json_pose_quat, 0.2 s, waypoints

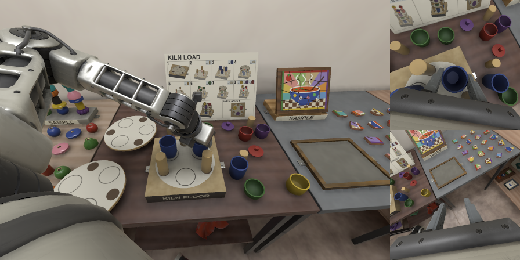R 371 -367 292, 61 19 -77, 30 -95 0, 44. L 422 214 102, 50 1 -86, 0 -100 -1, 53. Base. Head 32 43. Camera 111 44 473, 63 39 -68, 53 -85 0
{"right": {"position": [0.371, -0.367, 0.292], "rotation": [0.052, -0.929, -0.142, -0.339], "gripper": 0.044}, "left": {"position": [0.422, 0.214, 0.102], "rotation": [0.004, -0.965, 0.001, -0.261], "gripper": 0.053}, "base": [0.000, 0.000, 0.000], "head": [0.555, 0.742]}

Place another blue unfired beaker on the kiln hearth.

{"right": {"rotation": [0.050, -0.930, -0.141, -0.336]}, "left": {"position": [0.422, 0.214, 0.100], "gripper": 0.048}, "head": [0.556, 0.739]}
